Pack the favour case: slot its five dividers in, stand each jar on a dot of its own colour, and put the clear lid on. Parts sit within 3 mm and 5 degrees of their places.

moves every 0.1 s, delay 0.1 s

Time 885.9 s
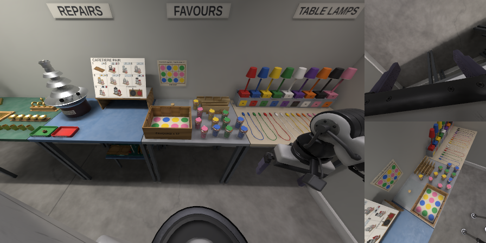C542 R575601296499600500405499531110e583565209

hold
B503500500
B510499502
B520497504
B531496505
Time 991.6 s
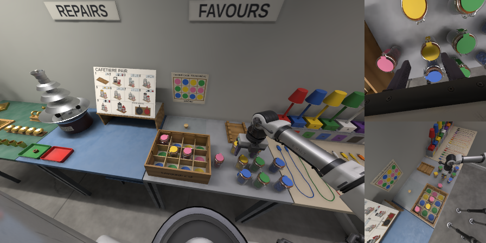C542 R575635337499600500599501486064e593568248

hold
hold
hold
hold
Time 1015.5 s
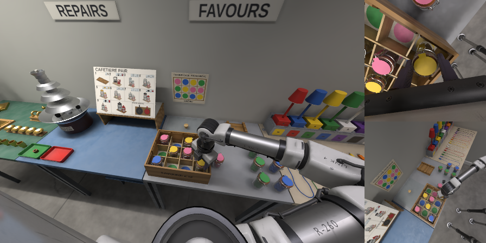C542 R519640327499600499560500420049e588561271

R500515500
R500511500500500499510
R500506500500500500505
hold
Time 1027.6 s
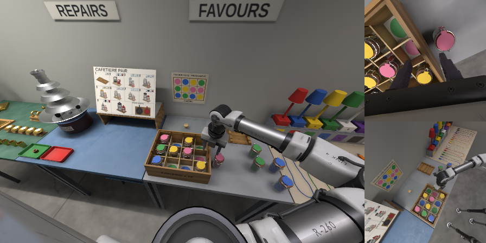C542 R537632340499600500591501458057e590564265

R524509496500498500500
R513506498
hold
hold
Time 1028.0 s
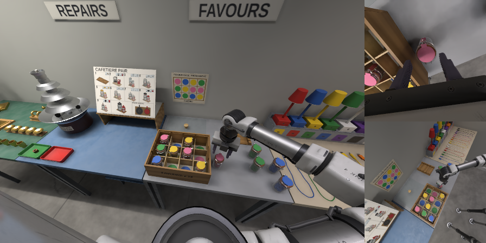C542 R545635339499600500592501460057e591565261

hold
hold
R500509500
R500519500499500499500
R500523500
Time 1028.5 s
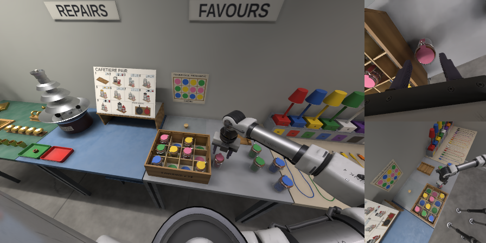C542 R545638339499600499592500460057e591567262

R500519500
R500516500
R500514500
R500510500
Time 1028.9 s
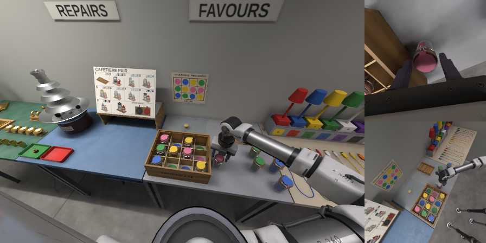C542 R545645339500600499592500460057e592570263

hold
R500500500
R500499500500500500482
R500500500
hold
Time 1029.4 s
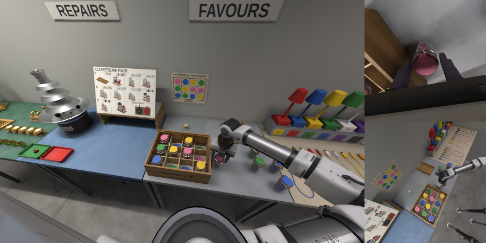C542 R545646339500600499592500460057e592570263

hold
hold
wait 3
R500491500
R500479500
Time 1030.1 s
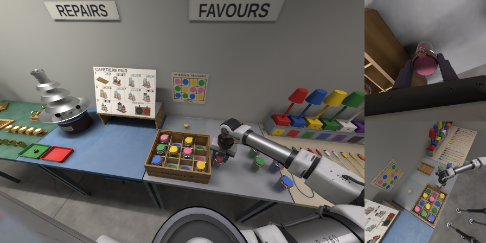C542 R545646339500600499592500460049e592570263

R500466500
R499458500
R499451501500501500500e497478496
R497448501500503500500e496478498
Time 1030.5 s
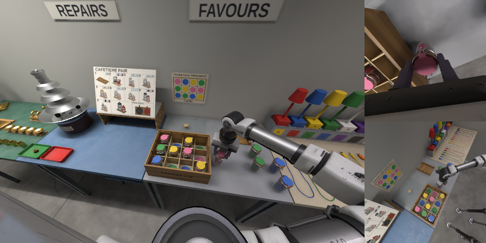C542 R545632339500600499592500460049e591562261

R491453502500509500500
R484462504500514500500
R480477506500517500500
R479488506500519500500
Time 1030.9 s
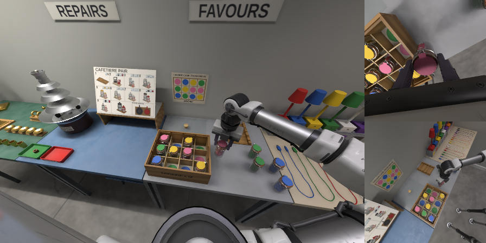C542 R541615340500600500585500448049e588554264

R479496506500519501500
R477499506500519501500
R474503507500517501500
R472505507500515500500
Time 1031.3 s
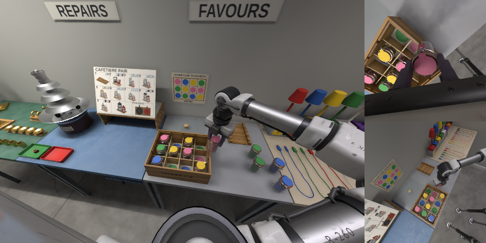C542 R532614342499600499569500427049e585550271

R473506507500509500500
R478506506500504500500
R487504503
hold
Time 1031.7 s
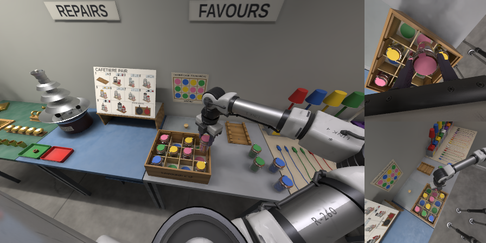C542 R522616345499600499560500420049e582548278

hold
hold
hold
R500511500
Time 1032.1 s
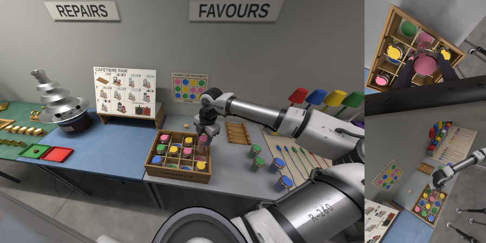C542 R522616345499600499560500420049e583549278

R500522500
R500534500
R500540501
R500543500
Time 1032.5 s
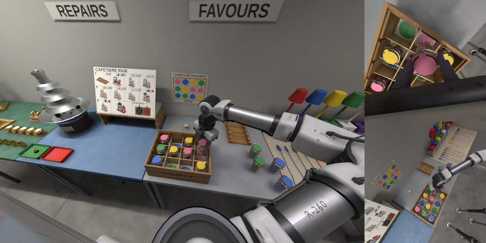C542 R522628345499600499560500420049e583554280

R500540500
R500532499
R500524499
R500516500
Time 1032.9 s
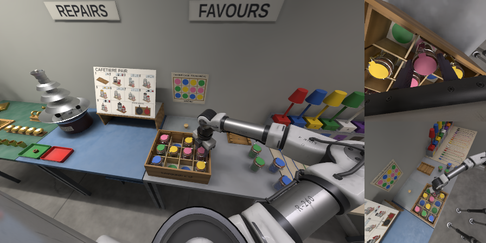C542 R522642345499600499560500420049e584560283

R500511500500501500510
R500505500500501500505e501507501
R500502500e501504500
Re500501500
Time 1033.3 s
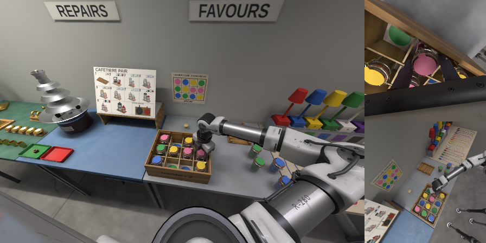C542 R522645345499600499559500420054e584562283

hold
hold
hold
hold
R500489500
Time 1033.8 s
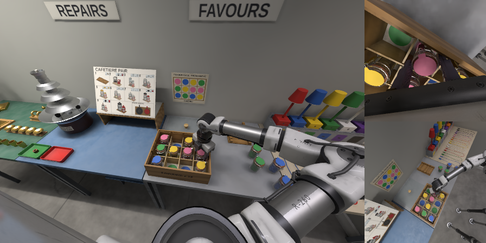C542 R522645345499600499559500420054e584562283

R500476500
R504463499501498500500
R511458498500496500503
R528468496500490500500
